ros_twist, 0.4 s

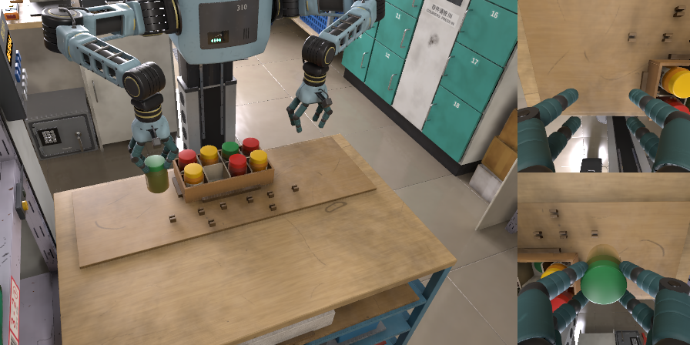R 485 -353 194, 0 -1 -100, -6 -100 1, 32, tips 19 -24 130, 19 24 130, -19 23 131, -19 -23 131. L 457 105 180, 0 0 -100, -6 -100 0, 55, tips 18 35 131, 19 -36 131, -19 -36 131, -19 36 131. Base. Camera 1295 -497 855, -67 36 -65, 43 90 5

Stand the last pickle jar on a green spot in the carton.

right_twist: {linear: {x: -0.064, y: 0.277, z: 0.000}, angular: {x: 0.00, y: 0.00, z: 0.00}}
right_gripper: {position: 0.017}
right_thumb: {thumb_x: 0.000, thumb_y: 0.000, thumb_z: 0.000}
right_index: {index_x: 0.000, index_y: 0.000, index_z: 0.000}
right_middle: {middle_x: 0.000, middle_y: 0.000, middle_z: 0.000}
right_ring: {ring_x: 0.000, ring_y: 0.000, ring_z: 0.000}
left_twist: {linear: {x: 0.000, y: 0.001, z: 0.000}, angular: {x: 0.00, y: 0.00, z: 0.00}}
left_gripper: {position: 0.055}
left_thumb: {thumb_x: 0.000, thumb_y: 0.000, thumb_z: 0.000}
left_index: {index_x: 0.000, index_y: 0.000, index_z: 0.000}
left_middle: {middle_x: 0.000, middle_y: 0.000, middle_z: 0.000}
left_ring: {ring_x: 0.000, ring_y: 0.000, ring_z: 0.000}
cmd_vel: {linear: {x: 0.000, y: 0.000}, angular: {z: 0.000}}
